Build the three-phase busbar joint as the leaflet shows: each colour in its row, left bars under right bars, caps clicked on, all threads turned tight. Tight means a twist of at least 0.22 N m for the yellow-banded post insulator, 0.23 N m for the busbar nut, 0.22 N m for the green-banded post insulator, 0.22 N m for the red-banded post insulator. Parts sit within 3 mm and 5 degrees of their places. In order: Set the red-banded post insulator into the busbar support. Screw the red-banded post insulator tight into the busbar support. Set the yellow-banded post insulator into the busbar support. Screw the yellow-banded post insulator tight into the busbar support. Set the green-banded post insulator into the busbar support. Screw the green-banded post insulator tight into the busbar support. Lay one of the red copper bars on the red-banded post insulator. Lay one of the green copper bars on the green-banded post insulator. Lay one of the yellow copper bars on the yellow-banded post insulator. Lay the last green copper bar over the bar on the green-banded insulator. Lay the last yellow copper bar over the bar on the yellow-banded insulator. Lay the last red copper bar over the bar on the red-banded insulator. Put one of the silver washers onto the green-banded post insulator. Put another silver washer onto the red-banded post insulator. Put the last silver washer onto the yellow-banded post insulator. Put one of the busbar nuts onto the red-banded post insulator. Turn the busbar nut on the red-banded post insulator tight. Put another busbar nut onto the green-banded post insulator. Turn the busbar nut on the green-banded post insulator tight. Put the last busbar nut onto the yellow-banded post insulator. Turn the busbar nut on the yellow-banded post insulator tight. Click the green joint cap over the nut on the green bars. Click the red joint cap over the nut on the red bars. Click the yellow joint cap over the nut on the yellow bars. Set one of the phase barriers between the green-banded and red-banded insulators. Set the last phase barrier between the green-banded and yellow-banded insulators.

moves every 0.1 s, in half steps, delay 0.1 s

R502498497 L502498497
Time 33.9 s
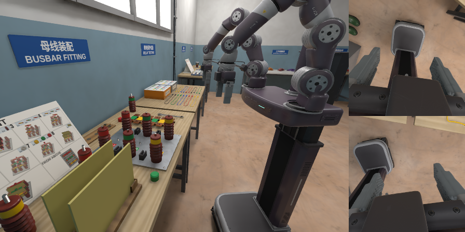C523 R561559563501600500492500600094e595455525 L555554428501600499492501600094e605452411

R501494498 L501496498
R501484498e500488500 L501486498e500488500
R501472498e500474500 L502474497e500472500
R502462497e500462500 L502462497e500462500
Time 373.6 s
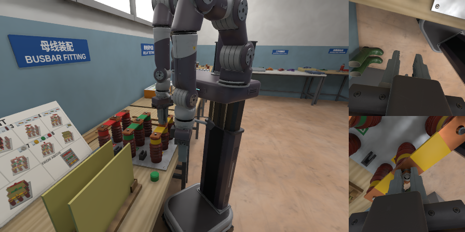C523 R485584430501600499580500560016e489458439 L509594373501600500521500598027e511467376

R502498501497610500500
R500498500498570499500
hold
hold
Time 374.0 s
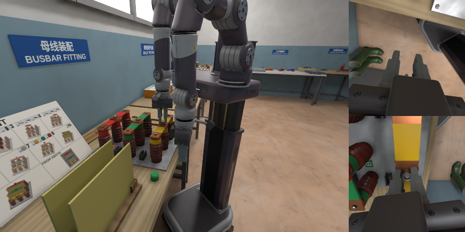C523 R485584430501600499600499491016e489458440 L509594373501600500521500598027e511467376

hold
R500498500499500502510
R500498500499500502509
hold
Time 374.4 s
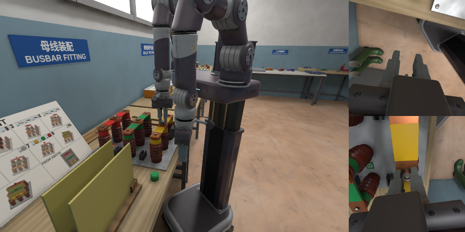C523 R485584430500600499599500489016e489458440 L509594373501600500521500598027e511467377

hold
hold
hold
R502498504500472500500
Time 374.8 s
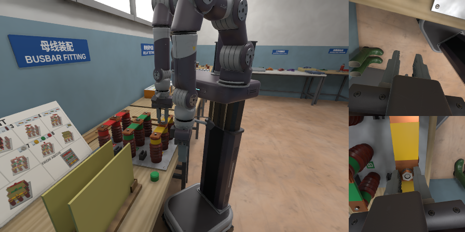C523 R485584430500600498599500489025e489458440 L509594373501600500521499598027e511467377

R500500503500426500500
R500500503500396500500
R502498501500386500500
R502498501499384502500
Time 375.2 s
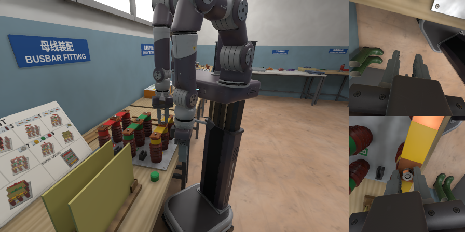C523 R485584430500600499594500535025e489458440 L509594373501600500521500598027e511467377

R500500500499384502500
R500500500500384500500
R500498503500384500500
R500498503499384502500
